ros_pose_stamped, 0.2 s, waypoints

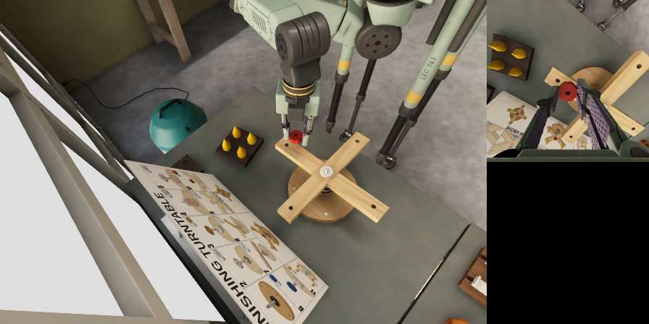R 606 44 157, -1 -1 -100, -56 83 -1, 31. Base. Camera 914 292 661, -27 -47 -84, -73 67 -14
pose: {position: {x: 0.6059, y: 0.0440, z: 0.1569}, orientation: {x: 0.295, y: -0.955, z: 0.004, w: 0.005}}
gripper: {position: 0.0307}
base: {forward: 0.0000, left: 0.0000, turn_left: 0.000}

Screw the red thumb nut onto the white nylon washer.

pose: {position: {x: 0.6131, y: 0.1327, z: 0.1519}, orientation: {x: 0.357, y: -0.934, z: 0.005, w: 0.000}}
gripper: {position: 0.0211}
base: {forward: 0.0004, left: 0.0000, turn_left: 0.000}
